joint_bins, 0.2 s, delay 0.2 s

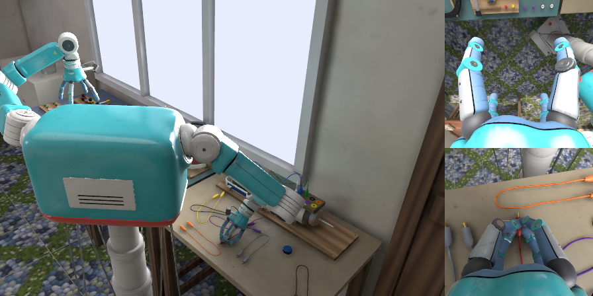R joints -12 55 -27 98 89 -81 15, 138 -335 16, -42 58 -70, 87 3 -50, 3, tips 0 -3 120, 6 0 123, 0 13 120, -13 0 120. L joints 78 62 -41 108 -77 115 -24, 406 260 474, 1 0 -100, 0 -100 0, 126, tips 0 73 123, 73 0 123, 0 -73 123, -73 0 123. Torso joints 569. Base. Camera -930 -368 1046, 86 4 -50, 5 -100 2

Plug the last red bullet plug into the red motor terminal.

122 119 145 134 120 113 130 0 128 128 128 128 128 128 128 128 128 128 128 128 128 128 128 128 128 128 128 255 128 128 128 128 128 128 128 128 128 128 128 128 128 128 128 128
